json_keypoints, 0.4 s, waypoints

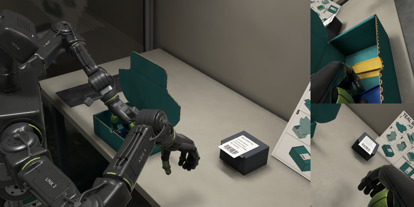R 445 -244 153, -1 0 -100, 91 43 -1, 37, tips 15 21 124, 21 73 125, 4 73 125, -13 73 122, -27 75 109. L 373 142 10, 0 0 -100, -75 66 0, 7, tips 17 -30 106, 18 -61 108, 7 -43 74, -10 -41 65, -22 -39 58. Base. Camera 121 -1222 960, 22 83 -50, 97 -26 1
{"right": {"points": [446.7, -244.0, 272.6, 419.3, -256.1, 153.0, 470.5, -232.0, 152.2], "thumb": [14.8, 21.2, 124.4], "index": [21.2, 72.8, 125.2], "middle": [3.7, 72.8, 125.1], "ring": [-12.6, 73.2, 121.8], "little": [-27.2, 74.7, 109.1]}, "left": {"points": [372.9, 142.0, 129.6, 363.2, 151.5, 9.6, 383.7, 133.2, 9.6], "thumb": [17.4, -30.0, 106.1], "index": [18.4, -61.3, 108.1], "middle": [6.5, -43.5, 74.1], "ring": [-9.9, -40.9, 65.4], "little": [-21.8, -39.3, 58.0]}, "base": [0.0, 0.0, 0.000]}

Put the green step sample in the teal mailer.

{"right": {"points": [446.8, -243.7, 272.5, 419.6, -255.7, 152.9, 470.7, -231.7, 152.2], "thumb": [15.0, 20.7, 124.4], "index": [21.1, 72.8, 125.1], "middle": [4.5, 72.3, 125.0], "ring": [-12.6, 73.5, 121.8], "little": [-27.3, 74.9, 109.1]}, "left": {"points": [372.5, 145.6, 178.9, 362.9, 155.0, 58.9, 383.4, 136.5, 59.0], "thumb": [17.4, -29.3, 106.9], "index": [17.9, -64.8, 108.1], "middle": [6.5, -43.5, 74.2], "ring": [-9.9, -40.0, 66.0], "little": [-20.8, -39.3, 59.6]}}
